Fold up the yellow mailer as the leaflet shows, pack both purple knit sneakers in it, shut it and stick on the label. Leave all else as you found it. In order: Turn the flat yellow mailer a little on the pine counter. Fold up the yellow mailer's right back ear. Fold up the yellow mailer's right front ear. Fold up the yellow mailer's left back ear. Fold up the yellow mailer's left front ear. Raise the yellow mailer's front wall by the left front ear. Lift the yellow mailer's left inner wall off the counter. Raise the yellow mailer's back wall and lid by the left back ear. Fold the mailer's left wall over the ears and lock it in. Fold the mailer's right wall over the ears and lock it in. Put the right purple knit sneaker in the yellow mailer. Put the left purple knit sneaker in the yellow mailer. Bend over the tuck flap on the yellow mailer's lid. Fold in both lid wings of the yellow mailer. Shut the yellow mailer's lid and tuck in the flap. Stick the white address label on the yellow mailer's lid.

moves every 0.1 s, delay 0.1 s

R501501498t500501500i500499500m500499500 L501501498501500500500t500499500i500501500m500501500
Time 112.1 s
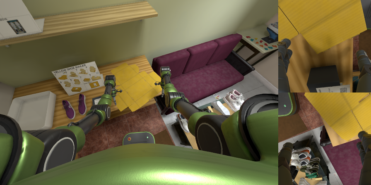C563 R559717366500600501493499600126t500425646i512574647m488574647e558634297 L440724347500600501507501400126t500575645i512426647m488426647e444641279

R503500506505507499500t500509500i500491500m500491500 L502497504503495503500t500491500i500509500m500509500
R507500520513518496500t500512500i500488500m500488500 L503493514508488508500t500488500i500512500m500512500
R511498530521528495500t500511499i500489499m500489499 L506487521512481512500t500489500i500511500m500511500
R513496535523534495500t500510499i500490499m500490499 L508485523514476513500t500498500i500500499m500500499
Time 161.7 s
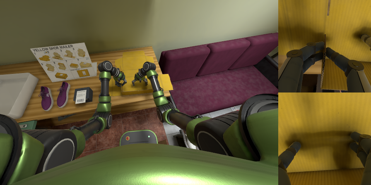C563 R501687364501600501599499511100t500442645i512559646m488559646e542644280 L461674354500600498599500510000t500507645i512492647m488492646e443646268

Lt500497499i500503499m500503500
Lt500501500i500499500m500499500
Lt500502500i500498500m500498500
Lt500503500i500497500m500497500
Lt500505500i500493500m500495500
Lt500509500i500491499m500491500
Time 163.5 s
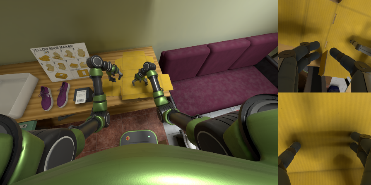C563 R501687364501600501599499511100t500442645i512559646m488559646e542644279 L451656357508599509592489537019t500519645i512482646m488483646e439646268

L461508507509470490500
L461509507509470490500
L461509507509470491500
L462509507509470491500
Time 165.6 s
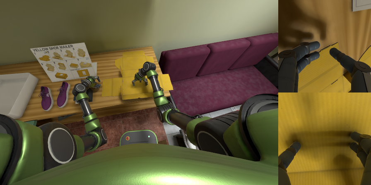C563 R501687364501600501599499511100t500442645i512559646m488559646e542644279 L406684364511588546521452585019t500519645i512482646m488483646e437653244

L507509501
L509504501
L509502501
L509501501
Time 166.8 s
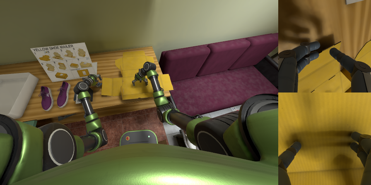C563 R502688364500600501599500511100t500443645i512560646m488560646e543644280 L413675365510588546522453585019t500519645i512482646m488482646e438653244

L499501501498519499500
L486515500499533499500
L480530500499543499500
L482538500501546499500m500499500
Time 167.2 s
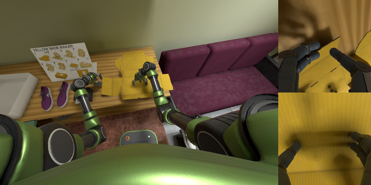C563 R501687364501600501599499511100t500442645i512559646m488559646e542644280 L412675365521589540542454578019t500519645i512482646m488483647e431650253

L492534500501543499500
L501525500501537499500
L508512500500524500500
L512505500
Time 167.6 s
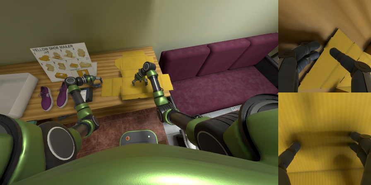C563 R501687364501600501599499511100t500442645i512559646m488559646e542644279 L409686364539588527573453549019t500519645i512482646m488482647e421644266

L514501500
L514498501
L511490501501500498500
L510481500502500495500
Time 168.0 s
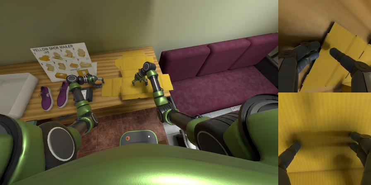C563 R501687364501600501599499511100t500442645i512559646m488559646e542644279 L413686364540588524576453544020t500519645i512482646m488480647e422644266

L512473500504500491500m500506498
L515470499506500488500m500508498
L521471500508500486500m500510497
L527475500508500485500m500512497
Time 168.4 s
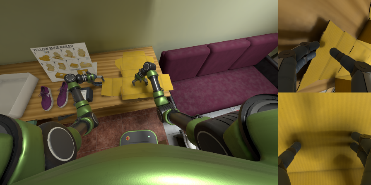C563 R502687364500600501599500511100t500443645i512560646m488560646e543644279 L416676365548583529572444541023t500519645i512481646m488475647e423645264

L533484502m500512498
L537494503503500493500m500510499
L534506504501501496500m500505501
L526511503501503498500
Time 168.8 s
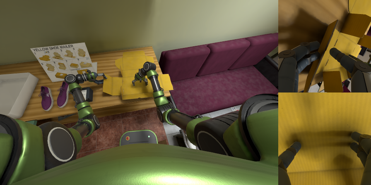C563 R501687364500600501599499511100t500442645i512559646m488559646e542644279 L426670365557575533565434537018t500519645i512482646m488485645e426647262

L519518502500504499500m500502500
L514520502m500501500
L510515501500502500500
L508505501m500500501
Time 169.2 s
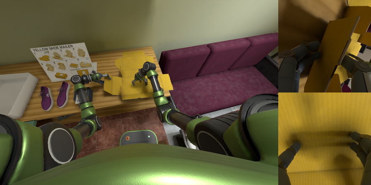C563 R501687364500600501599499511100t500442645i512559646m488559646e542644279 L433675366559574531566433534018t500519645i512482646m488485646e428647262

L510487501499503502500
L515470502498506504500m500501500
L524459503497508506500
L532457504496509508500
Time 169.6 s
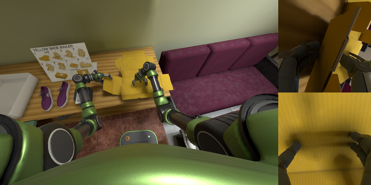C563 R501687364500600501599499511100t500442645i512559646m488559646e542644279 L436670366558576527569435532020t500519645i512482646m488482648e428646265

L540462505496509510500
L547468506496509511500m500503498
L553477507496508511500
L552483506496508511500
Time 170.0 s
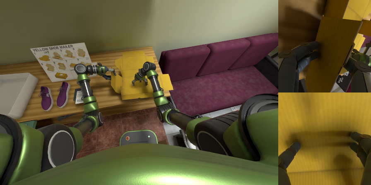C563 R501687364500600501599499511100t500442645i512559646m488559646e542644279 L449657368551584518580446527020t500519645i512482646m488482647e432644271

L528480503497505508500
L497472499498502505500
L471467497499499503500
L459469496
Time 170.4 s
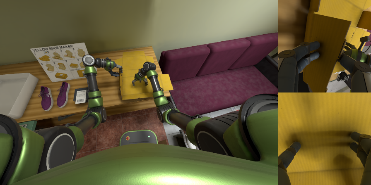C563 R501687363501600501599499511100t500442645i512559646m488559646e542644279 L457649368544589513586455524019t500519645i512482646m488483646e433641277

L454478495
L456488498499500502500
L478501516498503509500m500500499
L506511538496506517500m500499500
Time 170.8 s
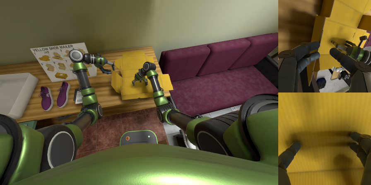C563 R501687364500600501599499511100t500442645i512559646m488559646e542644279 L442642367542590512587457525019t500519645i512482646m488484646e427638281

L528518554495509523500m500498501
L536520560495509525500
L535522558496509524500
L532524553496508522500
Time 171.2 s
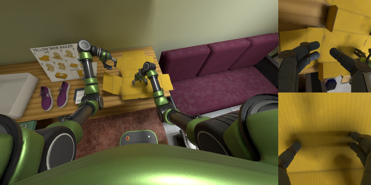C563 R501687363501600501599499511100t500442645i512559646m488559646e542644279 L448647385519598504597481518020t500519645i512482646m488482646e435624298

L523530541497507516500
L514534530499504511500
L506535519502502505500
L502533512
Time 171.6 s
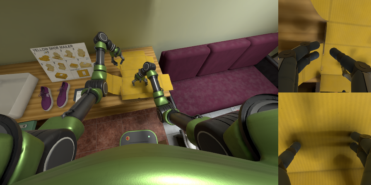C563 R501687363501600501599499511100t500442645i512559646m488559646e542644279 L455657399501600499599499511020t500519645i512482646m488482647e441612308

L500531506504500501500
L500527503504499500500
L500515502
hold
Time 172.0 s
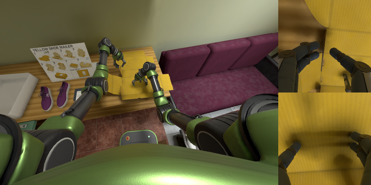C563 R501687363501600501599499511100t500442645i512559646m488559646e542644279 L455670401500600500599500511020t500519645i512482646m488482647e441613308

L500493503504500500500
hold
hold
hold
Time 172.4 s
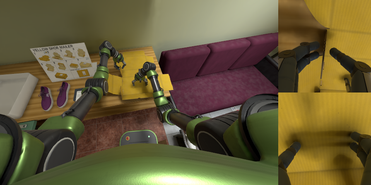C563 R501687363501600501599499511100t500442645i512559646m488559646e542644279 L455672400500600500599500511020t500519645i512482646m488482647e441613308

hold
L501486506
L501484507
hold
L500485506505500500500
hold
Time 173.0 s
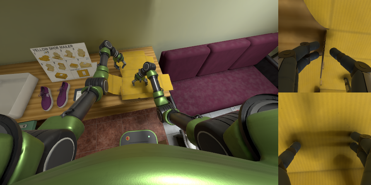C563 R501687363501600501599499511100t500442645i512559646m488559646e542644279 L455672401500600500599500511020t500519645i512482646m488482647e441612308

hold
hold
L502487504t500496500i500505500m500505500
hold
L502488504t500496500m500505500
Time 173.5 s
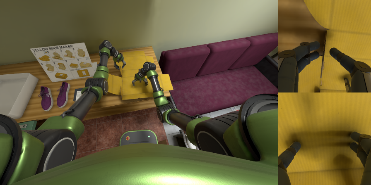C563 R501687363501600501599499511100t500442645i512559646m488559646e542644279 L455671401500600500599500511016t500517645i512484646m488484647e441613308

Lt500496500i500505500m500505500
Lt500496500i500505500m500505500
L501488504505500500500t500496500i500505500m500505500
L501492497508500500500t500496500i500505500m500506500
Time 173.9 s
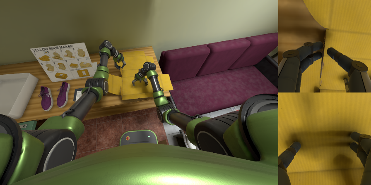C563 R501687363500600501599499511100t500442645i512559646m488559646e542644279 L456671401500600501599500511005t500512645i512490647m488490647e441613308

L502492492512500501500t500496500i500505500m500505500
L502489487518500502500t500499500i500502500m500502499
L503487484523500503500t500491496i500507497m500508496
L503491479525500503500t500483491i500513493m500514493
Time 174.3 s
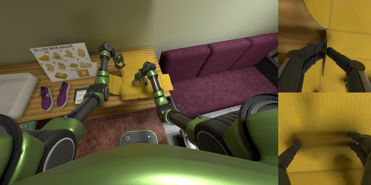C563 R501687363501600501599499511100t500442645i512559646m488559646e542644279 L456668399498599516599500511001t500510646i512493647m488493647e442627296

L504495476525500503500t500478487i500517491m500517491
L504496475525500503500t500480488
L504498474525500503500t500480488m500518491
L504500473525500503500t500480489
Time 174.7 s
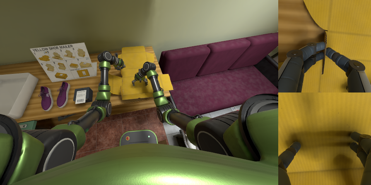C563 R501687363501600501599499511100t500442645i512559646m488559646e542644279 L457666393495591541599500511000t500508644i512494646m488494646e443639281

L504502473525500503500
L504505472523500502500
L504507472520501502500
L504510471514501501500
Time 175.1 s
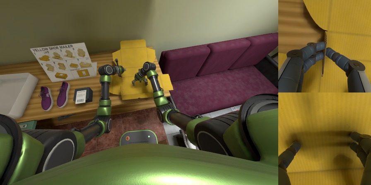C563 R501687363501600501599499511100t500442645i512559646m488559646e542644279 L458665384492573568599500511000t500508644i512494646m488494646e444650255

L505513471
R502513498 L505516471502500500500
R501508499 L505520472
R501501500 L504523474
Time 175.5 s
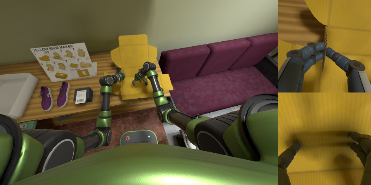C563 R501687364501600501599499511100t500442645i512559646m488559646e542644279 L459667375492565576599500511000t500508644i512494645m488494647e444653243

R501494500 L504525477
R501491499 L503523483
R500492499
R500497498500501500500
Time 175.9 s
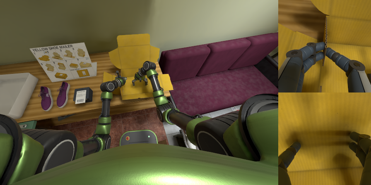C563 R501685363501600500599499511098t500442646i512557647m488557647e542643279 L460672368492564576599500511000t500508644i512494645m488494647e444653235

R500500499t500499500
hold
hold
hold
hold
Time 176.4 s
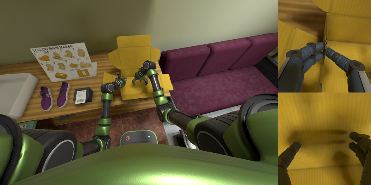C563 R501685363501600500599499510099t500441646i512557647m488557647e542643279 L460672367492564576599500511000t500508644i512494645m488494647e444653234

R499501500
hold
hold
Lt500481490m500519490
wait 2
R504482498503499500500t500504500i500497500m500496500
R510462496508497501500t500511500i500490500m500489500
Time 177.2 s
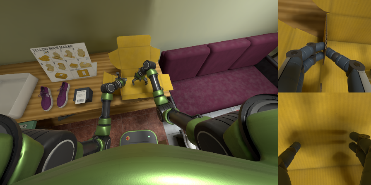C563 R501685363501600500599499510099t500441646i512557647m488557647e542643279 L460672367492564576599500511000t500508644i512494645m488494647e444653234

R519443494517494503500i500490500m500489500
R526438492526492505500t500510500i500490500m500489500
R529443490533490508500t500511500i500489500m500489500
R527451490536489510500t500511500i500489500m500489500
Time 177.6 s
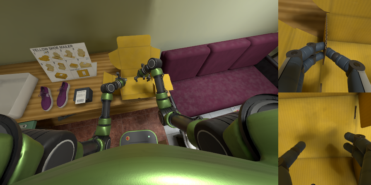C563 R509663362495596527598500518071t500455646i512544647m488543647e546647271 L460672367492564576599500511000t500508644i512494645m488494647e444653234

R523466489537488512500t500500499i500500499m500499500
R518477490537488514500t500507499i500494499m500494499
R514487489537489515500t500504500i500496500m500496500 Li500516493m500520489
R512491490537489516500t500506499m500495499
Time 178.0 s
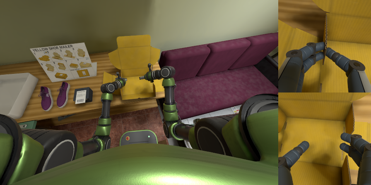C563 R515653359475574562594504533057t500463645i512537646m488536647e552653251 L460672367492564576599500511000t500508644i512494645m488494647e443653235

R512494490537489516500t500515497i500488498m500488498
R511496491538489517500t500501500i500498500m500499500
R511499491538490517500t500497501i500501500m500502501
R510503493537490517500m500505501
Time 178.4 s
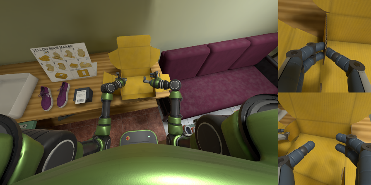C563 R518650357454535582588504548047t500468645i512532646m488532646e553653233 L460672367492564576599500511000t500508644i512494645m488494647e443653235

R509511498532492515500
R506518503526494512500
R504517504517497508500
hold
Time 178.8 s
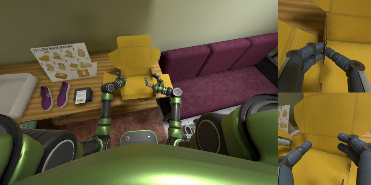C563 R520653357445499583583501555052t500465645i512534646m488534647e552653232 L460672367492564576599500511000t500508644i512494645m488494647e443653235

hold
hold
hold
R499509500500499499500 L500510498m500521488
R498516501500498499500 L500512496
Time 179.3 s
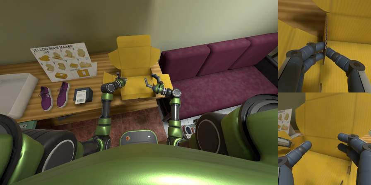C563 R520654357445497583583500555052t500465645i512534646m488534647e552653232 L460672367492564576599500511000t500508644i512494645m488494647e443653235

R498521503 L501515494
R497519506499499499500 L501518493
R497514511 L501520493
R496510516 L501520493
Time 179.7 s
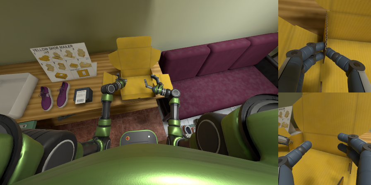C563 R520659359443497582582499557052t500465645i512534646m488534647e553653234 L460674366492564576599500511000t500508644i512494645m488494647e443654233

R496507521
R495507524
R495506527499500500500 L500509499
R495509529
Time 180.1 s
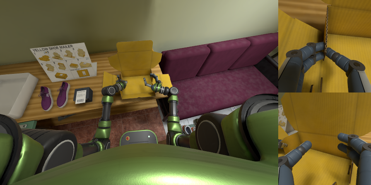C563 R518662366443499582582500557052t500465645i512534646m488534647e554653243 L460677364492565576599500511000t500508644i512494645m488494647e443654231

R495512531500500500500
R495514531
R496514526502500500500
R497513519
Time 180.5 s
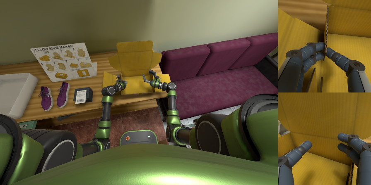C563 R516664377443502582582500557052t500465645i512534646m488534647e555652254 L460677364492565576599500511000t500508644i512494645m488494647e443654231

R498512511 Li500515494m500522487
R498511504502500501500
R498511501m500501500
hold
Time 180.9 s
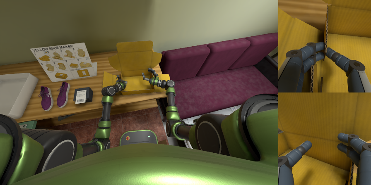C563 R516666382444502583583498556052t500465645i512534646m488533646e555652257 L460677365492565576599500511000t500508644i512494646m488494647e443654232

hold
Rm500502500
hold
Rm500503501 L500501500500500500500
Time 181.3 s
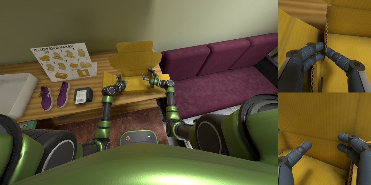C563 R515666382444503583583497556052t500465645i512534646m488533646e555652258 L460677365492565576599500511000t500508644i512494646m488494647e443654232

hold
hold
hold
hold
L500500500500500500500
